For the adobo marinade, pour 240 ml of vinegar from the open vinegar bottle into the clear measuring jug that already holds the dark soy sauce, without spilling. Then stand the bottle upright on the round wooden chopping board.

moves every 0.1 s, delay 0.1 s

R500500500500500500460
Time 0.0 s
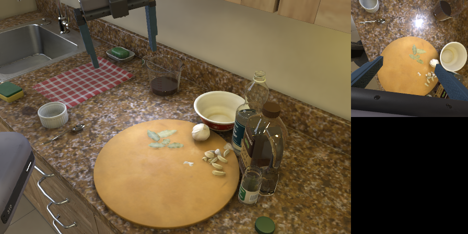C537 R469581419504597526592487537128e402522361

R501506493501503500460
R504516483502508501460
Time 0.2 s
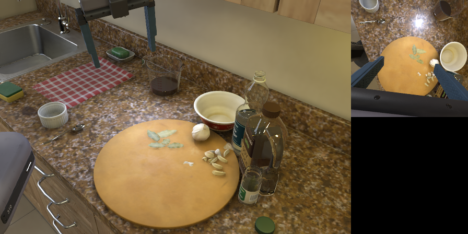C537 R469582418504597526592487536092e401521361

R510527480504512500473
R518537484505515499500
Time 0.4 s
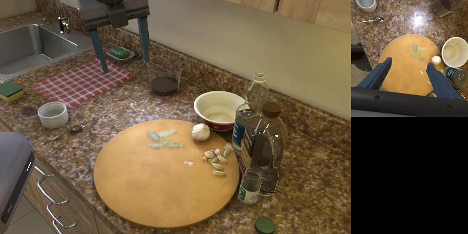C537 R471587414506596528595486527065e399521359

R525543493506516498500
R530545504507516497500
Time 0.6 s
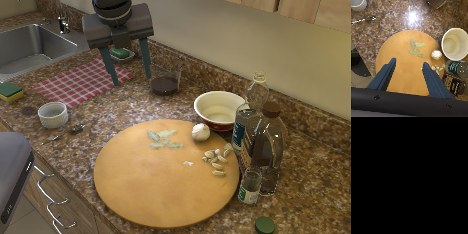C537 R476597412510594532598484515065e400521359

R533545510506515497500
R534544512506515497500
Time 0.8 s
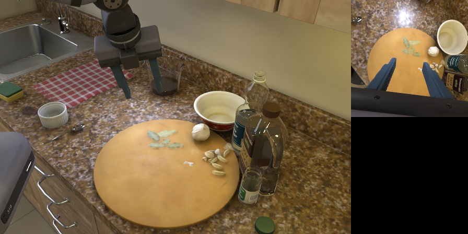C537 R483606414516592535598482504065e404522360

R534539513507516496500
R533531513507517494500
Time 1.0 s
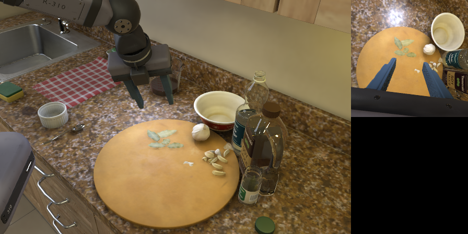C537 R490615416522590537598480491065e410523362

R531519514508517493500
R529507516509516493500
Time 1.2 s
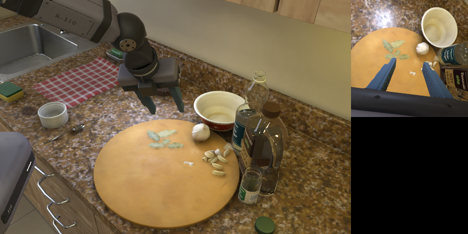C537 R495619418528588538596478481065e411524363

R527499516510516493500
R526497516510516493500
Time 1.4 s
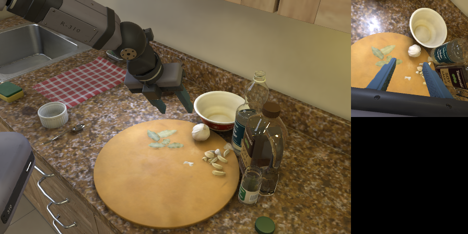C537 R502620422537584540592475469065e414525365

R525498514509516493500
R524498512509515492500
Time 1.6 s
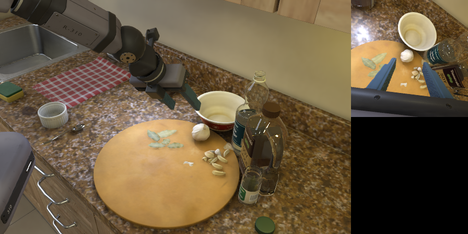C537 R508619425548578541584473453065e416526367

R523498511509515492500
R522497509510516493500
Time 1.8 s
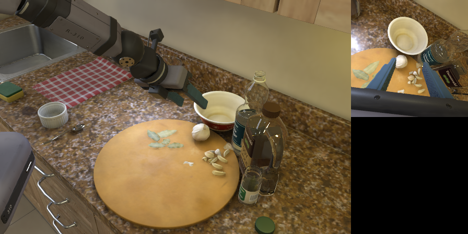C537 R513619428556572540577472442065e417527369

R520496508510516493500
R518496507509515493500
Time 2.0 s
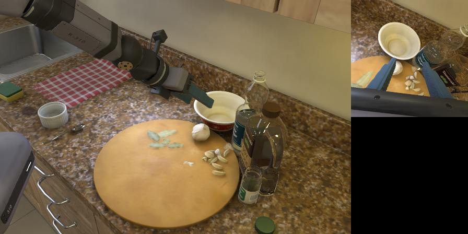C537 R517619429562568539570473434065e418527370

R517496506509515492500
R515496504509516492500
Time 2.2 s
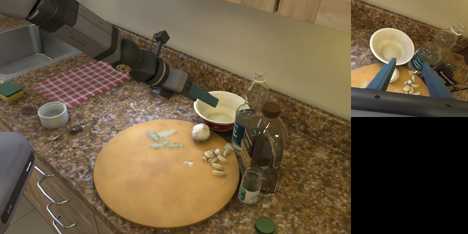C537 R522618431572560534558475422065e420529373

R513497502509516493500
R512496501509515492500
